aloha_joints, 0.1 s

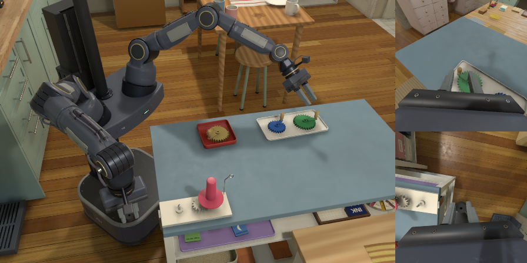R joints 24 49 25 42 -39 89 -161, 598 -428 973, 1 0 -100, -45 -89 0, 25. L joints 15 52 -9 53 31 27 125, 767 392 953, 78 -9 -62, -12 -99 0, 34. Torso joints 473. Base. Camera 1086 -740 1786, -46 58 -68, 79 61 -1
[0.264, 0.906, -0.153, 0.919, 0.544, 0.464, 2.179, 0.30, 0.422, 0.850, 0.438, 0.727, -0.679, 1.556, -2.815, 0.22, 0.473, 0.000, 0.000, 0.000]

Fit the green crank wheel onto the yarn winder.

[0.277, 0.927, -0.149, 0.885, 0.548, 0.473, 2.172, 0.30, 0.423, 0.850, 0.438, 0.727, -0.679, 1.556, -2.816, 0.00, 0.473, 0.000, 0.000, 0.000]
